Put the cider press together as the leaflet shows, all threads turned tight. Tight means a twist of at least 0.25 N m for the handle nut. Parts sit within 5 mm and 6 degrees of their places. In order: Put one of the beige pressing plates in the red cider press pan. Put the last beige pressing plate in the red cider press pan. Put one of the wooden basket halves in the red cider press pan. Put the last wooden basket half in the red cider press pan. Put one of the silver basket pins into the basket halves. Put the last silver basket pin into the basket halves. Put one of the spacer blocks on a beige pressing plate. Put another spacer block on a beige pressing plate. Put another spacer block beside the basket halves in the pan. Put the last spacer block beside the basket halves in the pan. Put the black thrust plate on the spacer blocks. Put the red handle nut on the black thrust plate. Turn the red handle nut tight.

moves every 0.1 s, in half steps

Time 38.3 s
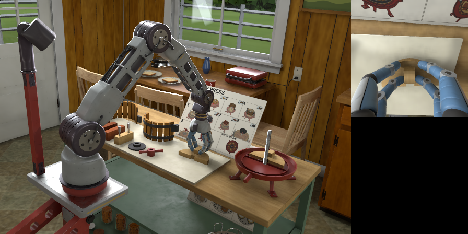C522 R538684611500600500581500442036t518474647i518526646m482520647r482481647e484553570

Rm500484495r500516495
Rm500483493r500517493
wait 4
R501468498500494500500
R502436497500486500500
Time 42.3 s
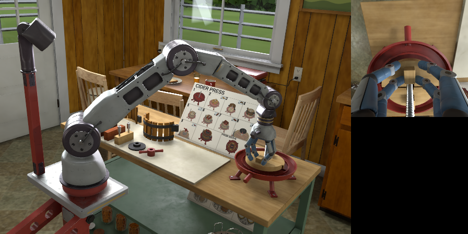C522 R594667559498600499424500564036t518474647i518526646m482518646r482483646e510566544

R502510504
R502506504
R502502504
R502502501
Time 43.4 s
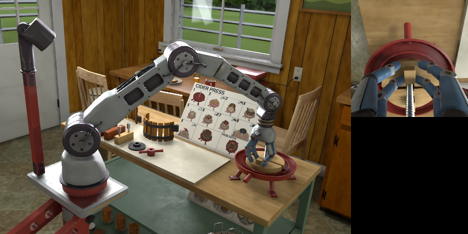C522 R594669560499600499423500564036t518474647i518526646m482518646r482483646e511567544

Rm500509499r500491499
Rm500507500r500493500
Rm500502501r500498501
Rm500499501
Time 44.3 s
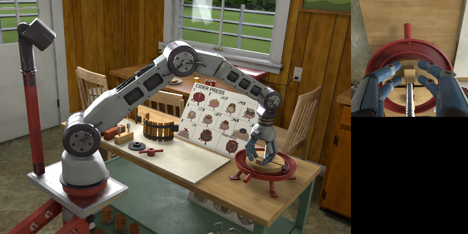C522 R594666560499600499424500564032t518476647i518524646m482525646r482474646e510567544

R469440526500502500500
R442450551t500503499i500497499m500497499
R416464572500506500500t500509497i500489497m500489497r500511497
R402484582502510501500t500499500i500500501m500499500r500501500
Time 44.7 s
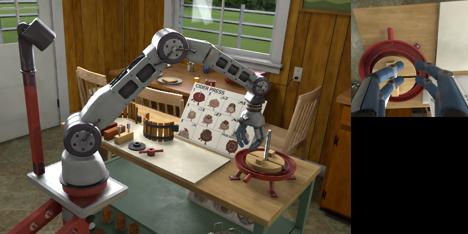C522 R584657569499600499425500566022t518481645i518519645m482520645r482479646e501557547

R395494590502514501500t500497501i500503501r500499501
R395498590500516500500
R395498590500518500500m500502501
R397500591502520501500
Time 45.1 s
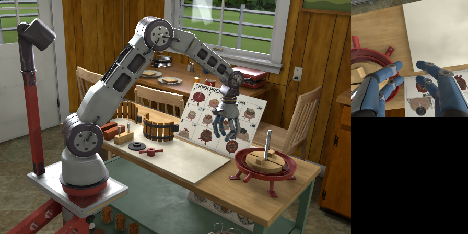C522 R563656588499600499433500574028t518478646i518522646m482521646r482479646e487548554

R398498594502522501500
R398500594501522503500
R399498595502522501500
R401500596502520501500
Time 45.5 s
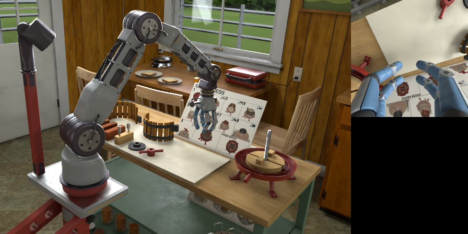C522 R539656610499600500447500585028t518478646i518522646m482522646r482478646e476544561

R401498596502520501500
R401500596501522503500
R403498597502522501500
R406498599500520500500
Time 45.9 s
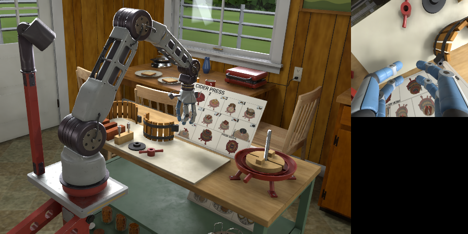C522 R519656630499600500460500592028t518478646i518522646m482522646r482478646e467543569

R406498599500520500500
R405500601502522501500
R405500601502522501500
R408500603502520501500
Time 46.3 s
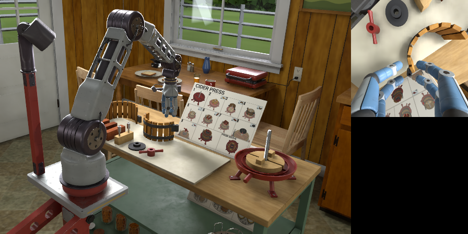C522 R502656649500600500473500596028t518478646i518522646m482522646r482478646e460545579

R410500604502520501500
R410500604502522501500
R410498604502522501500
R412498605502520501500
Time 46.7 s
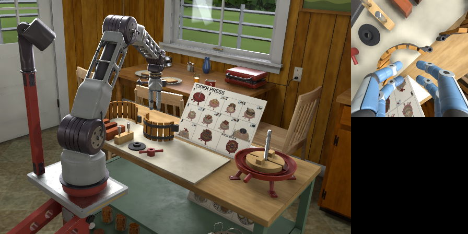C522 R484655670500600500488500599028t518478646i518522646m482522646r482478646e453551591

R413500606502520501500
R413500606500520500500
R413500606500520500500
R412502608502518501500
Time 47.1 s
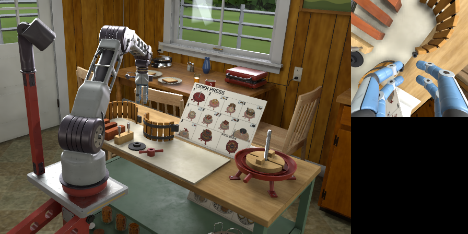C522 R464655695500600500504500600028t518478646i518522646m482522646r482478646e446563605

R412506605502516501500
R409510601502512501500
R411520588
R416528572502504501500
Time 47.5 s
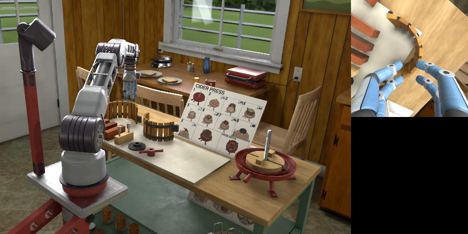C522 R446658715500600500511500599028t518478646i518522646m482522646r482478646e437582620

R436526552
R460518534
R482506517
hold
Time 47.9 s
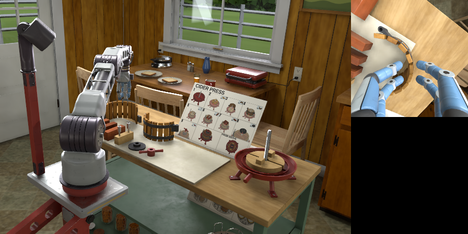C522 R438661721500600500512500599028t518478646i518522646m482522646r482478646e433597627

R499500502
hold
hold
hold
R508526503
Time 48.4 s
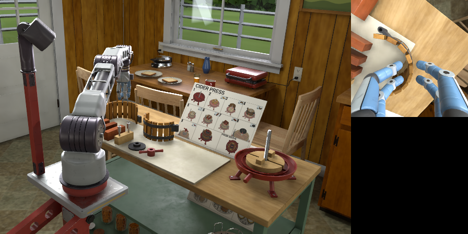C522 R438661721500600500512500599028t518478646i518522646m482522646r482478646e433597627

R513550506
R511556505498500499500
R503540502
R500522500
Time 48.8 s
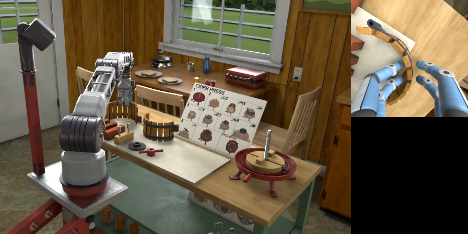C522 R440671722500600500512500599028t518478646i518522646m482522646r482478646e434601628

hold
hold
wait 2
Rt500503500i500497500m500497500r500503500
Rt500504500i500496500m500495500r500505500
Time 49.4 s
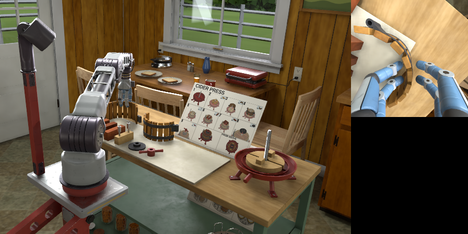C522 R440672722500600500512500599025t518480646i518521646m482520647r482480646e434601628

Rt500505500i500496500
Rt500504500i500496500m500495500r500505500
Rt500504500i500496500m500495500r500505500
Rt500504500i500496500m500495500r500505500
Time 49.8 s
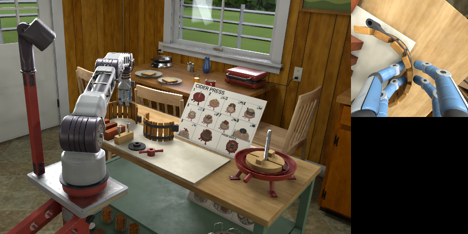C522 R440672722500600500512500599015t518485646i518516646m482514647r482486647e434601628

Rt500504500i500496500m500495500r500505500
Rt500504500i500495500m500495500r500501500
Rt500505500m500495500r500499500
Rt500499500i500495500m500499500
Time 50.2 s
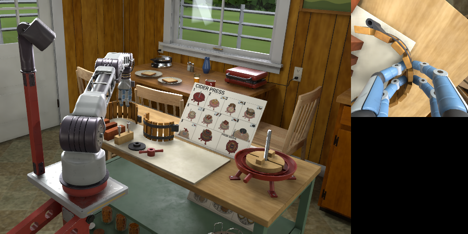C522 R440672722500600500512500599007t518489647i518511647m482511647r482486647e434601628

Ri500495500m500500499
Rt500507497i500493497m500491496r500509496
Rt500520491i500477487m500474486r500527487
Rt500530483i500464474m500462474r500540475
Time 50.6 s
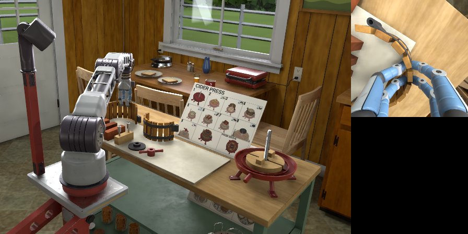C522 R440672722500600500512500599003t518489646i518509646m482509646r482488646e433601628

Rt500531481i500460470m500459470r500542471
Rt500528483i500463473m500461473r500538475
Rt501522488i500470481m500468481r500530483
Rt501521488i500470482m500469481
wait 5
R500470500
R502436497
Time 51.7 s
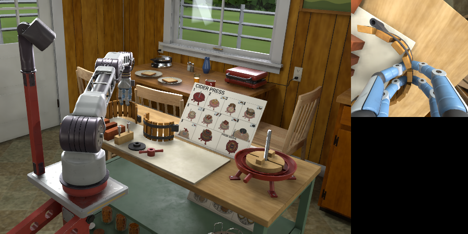C522 R440668722500600500512500599002t518490646i518509646m482508646r482488646e434601628

R510400480t500523487i500469480m500467479r500532481
R519382460
R531384432t501526485i500466477m500464476r500536477
R540404412t501529482i500462473m500461472r500539473
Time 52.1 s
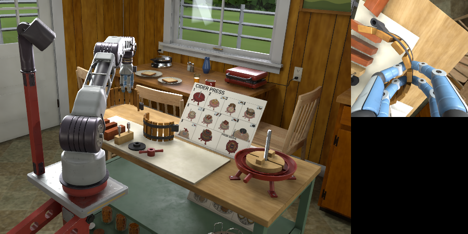C522 R443649715500600500512499599002t518491646i518508645m482508646r482488646e435582620

R550428392t501530481i500461471m500459470r500541471
R555446384
R557464377m500460470
R558474376
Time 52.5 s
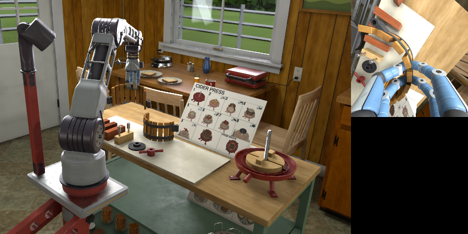C522 R455637688500600501512499599001t518491646i518508645m482508645r482488646e439555599

R566482378
R574486384
R585490393
R596490402
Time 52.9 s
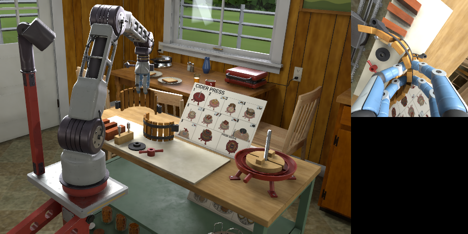C522 R471634664500600501512499599001t518491646i518508645m482508645r482488646e443542580

R609492415
R618492423
R625494435
R628492444
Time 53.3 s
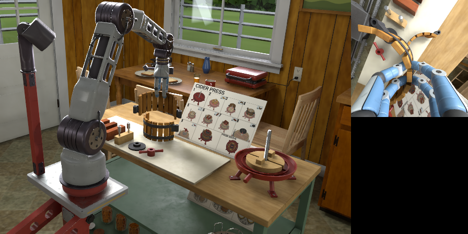C522 R492633650499600501512499599001t518491646i518508645m482508645r482488646e451538571

R632494454
R633496459i500462472
R636496466
R637496471
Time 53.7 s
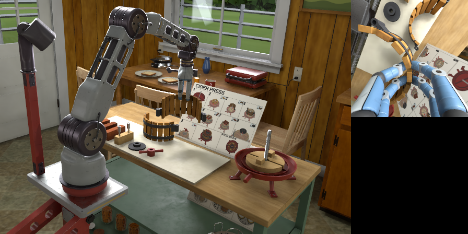C522 R520632641499600500512500599001t518491646i518508645m482508645r482488646e463542570

R638496477
R635500477
R627508479
R612518481
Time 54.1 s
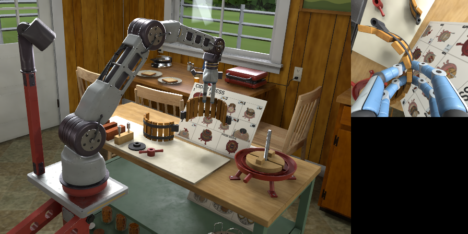C522 R550633636499600500512500599001t518491646i518508645m482508645r482488646e479552573

R578528486
R544528488
R516518494
hold
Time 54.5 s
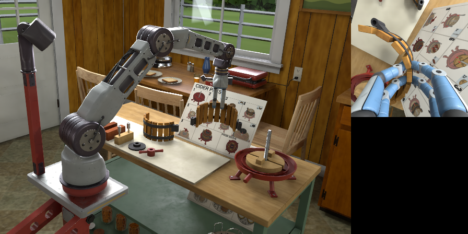C522 R559638633499600500512500599001t518491646i518508645m482508645r482488646e487558575

R497498501
hold
hold
hold
Rt501530480i499462473r499541470 B500497500
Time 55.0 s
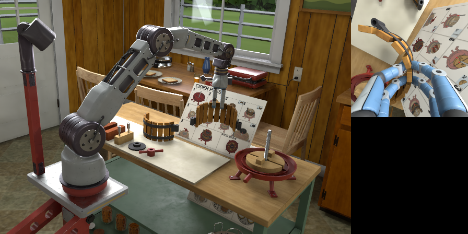C522 R559638633500600500512500599001t518491646i518508645m482508645r482488646e486557575

B500486500
B500470500
B500454500
B500445500
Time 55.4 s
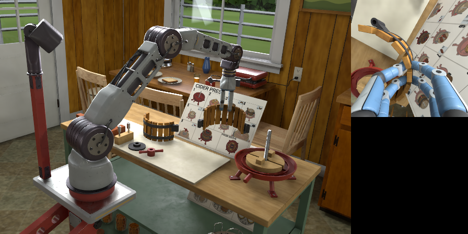C522 R567638627500600500512500599001t518491646i518508645m482508645r482488646e494557568

B501441501
B501444501
B500451501
B499464500
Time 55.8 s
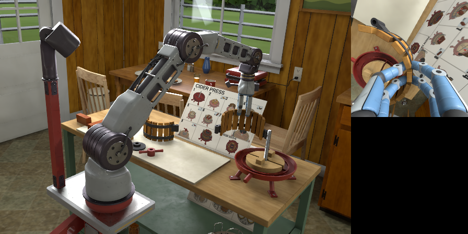C522 R586638611500600500512500599001t518491646i518508645m482508645r482488646e512557554

B500480500
hold
R499500502498500499500
hold
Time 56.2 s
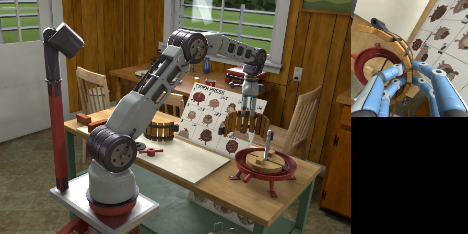C522 R588638609500600500512500599001t518491646i518508645m482508645r482488646e516557550

hold
hold
R522502488498506499500
R547504475497516501500
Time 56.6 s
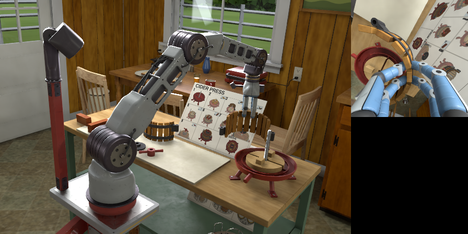C522 R591639608500600499515501599001t518491646i518508645m482508645r482488646e516558551

R579510458493534503500i499462474m499460470
R596512450491552504500
R604514445491558504500
R594514449492556502500
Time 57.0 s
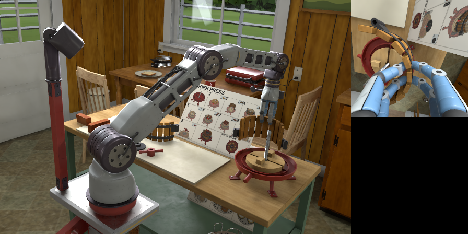C522 R610641597497600495548506587001t518491646i518508645m482508645r482489646e530571550

R572522451492544502500
R544530454494530501500
R518530461497514501500
R502526471
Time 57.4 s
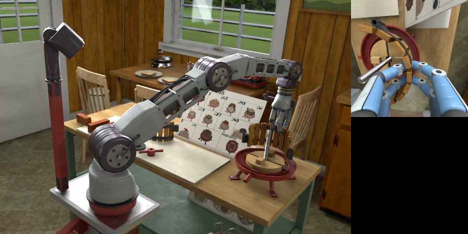C522 R618647588495600492563509577001t518491646i518508645m482508645r482488646e538580548

R497514486
R499504494500500500500
hold
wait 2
R500508496503496499500
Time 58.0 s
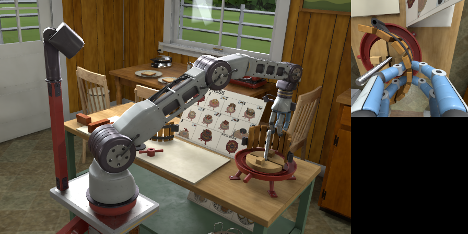C522 R617649587495600493563509577001t518491646i518508645m482508645r482488646e538578547

R500520493505494496500
R498528492505496496500i499463475m499460470r499542470
R496526495504498498500
R496516495
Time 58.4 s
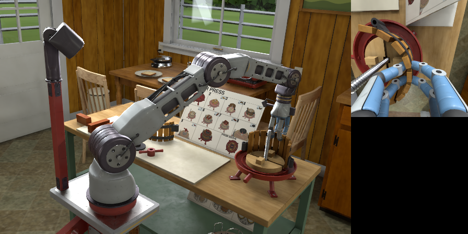C522 R617654586497600496561505579002t518491646i518508645m482508645r482489646e537575545

R496506495
R500506500496500502500
R502508504494500506500
R503510507494500506500
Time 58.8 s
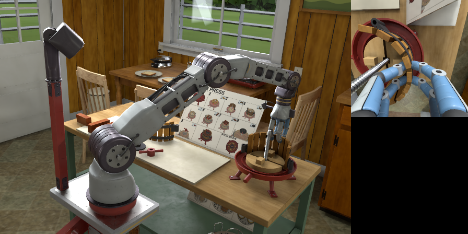C522 R617656586496600494561507579002t518491646i518508645m482508645r482489646e537577546

R502504504495500504500
R502502501
hold
hold
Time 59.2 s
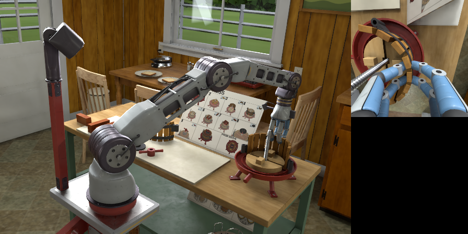C522 R617657586494600492561510579002t518491646i518508645m482508645r482489646e539579547

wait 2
R500500500500500500500t500517492i499479490m499477488r499524488
R500498500t500499500i500499500m500499500r500501500
Ri500501500m500501500r500499500
hold
Rt500501499i500500499r500501499
